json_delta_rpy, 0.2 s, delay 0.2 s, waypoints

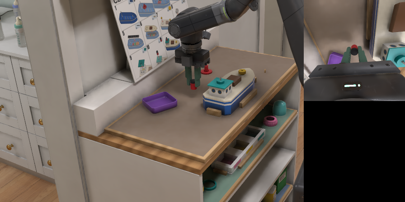R 576 -144 84, -1 0 -100, -99 14 1, 21. Base. Camera -49 1303 857, 43 -77 -47, -89 -44 -8

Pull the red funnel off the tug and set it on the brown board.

{"arm": {"position": {"x": 2.7, "y": -0.9, "z": -44.0}, "rotation": {"roll": -0.1, "pitch": -0.4, "yaw": 0.2}, "grip": 0.00}, "base": {"forward": 0.1, "left": -0.3, "turn_left": 0.0}}
